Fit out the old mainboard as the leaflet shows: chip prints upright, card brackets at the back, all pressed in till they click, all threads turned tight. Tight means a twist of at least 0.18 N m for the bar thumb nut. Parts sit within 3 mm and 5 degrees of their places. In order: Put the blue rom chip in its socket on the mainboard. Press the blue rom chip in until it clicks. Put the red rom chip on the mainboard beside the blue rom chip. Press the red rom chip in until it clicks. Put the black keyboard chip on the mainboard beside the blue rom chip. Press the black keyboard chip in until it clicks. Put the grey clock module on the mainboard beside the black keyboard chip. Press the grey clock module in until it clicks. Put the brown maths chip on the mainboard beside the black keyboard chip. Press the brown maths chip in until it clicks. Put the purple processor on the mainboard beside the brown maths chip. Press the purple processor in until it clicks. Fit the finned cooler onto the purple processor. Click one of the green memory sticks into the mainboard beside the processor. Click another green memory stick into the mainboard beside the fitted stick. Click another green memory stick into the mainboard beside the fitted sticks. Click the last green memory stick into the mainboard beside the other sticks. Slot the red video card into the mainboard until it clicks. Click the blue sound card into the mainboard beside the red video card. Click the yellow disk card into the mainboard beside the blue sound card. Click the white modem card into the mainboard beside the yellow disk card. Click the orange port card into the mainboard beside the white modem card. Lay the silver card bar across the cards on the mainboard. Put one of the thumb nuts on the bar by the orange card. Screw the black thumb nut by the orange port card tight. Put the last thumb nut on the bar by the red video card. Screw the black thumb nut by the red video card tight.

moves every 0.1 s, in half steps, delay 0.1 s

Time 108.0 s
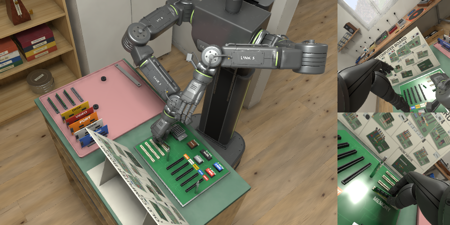C551 R506788446508599506422510439004t512529605i520544606m505546605r492535550l482534546e477709512 L524718433500600500561500579081t513510603i518411604m503410605r489410602l476412586e614667444

hold
R497500503
R495500504
hold
hold
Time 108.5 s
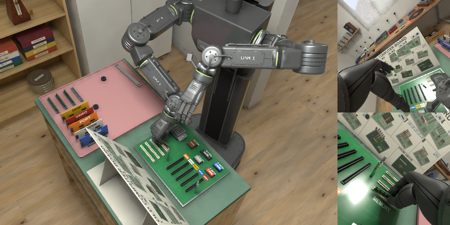C551 R505788446508599506422510439004t512529605i520544606m505546605r492535550l482534546e477709512 L524718433500600500561500579081t513510603i518411604m503410605r489410602l476412586e614667444

hold
R500498503
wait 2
R501500504495514510500
R501502504490526516500e531492475
R504504505492526518500
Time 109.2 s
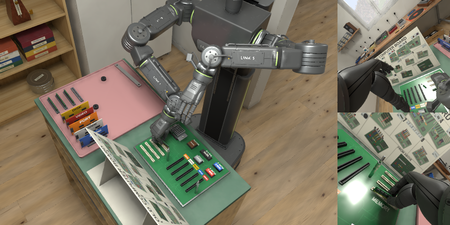C551 R505788446505600504418507443004t512529605i520544606m505546605r492535550l482534546e478709511 L524718433500600500561500579081t513510603i518411604m503410605r489410602l476412586e614667444

R503504503e533482477
R503506503
R500508503498504501500
R500508503500502500500
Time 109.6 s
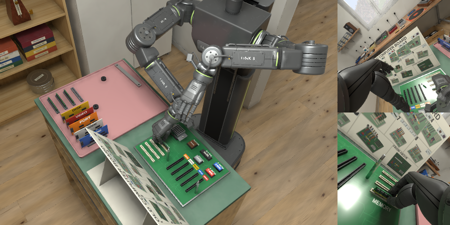C551 R505789446500600501414501449004t512529605i520544606m505546605r492535550l482534546e482707508 L524718433500600500561500579081t513510603i518411604m503410605r489410602l476412586e614668444

R500508503
R500506503
hold
hold
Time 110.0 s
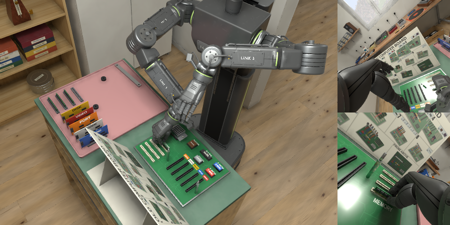C551 R505790446501600502414501450004t512529605i520544606m505546605r492535550l482534546e483708507 L524718433500600500561500579081t513510603i518411604m503410605r489410602l476412586e614668444

hold
Rt503512496i500499499m499496498
Rt504525489i498492496m499490495
R500500503t507538477i496484491m499483489l500500499
R500504503t508542470i494480488m499480486r499501498l500500498
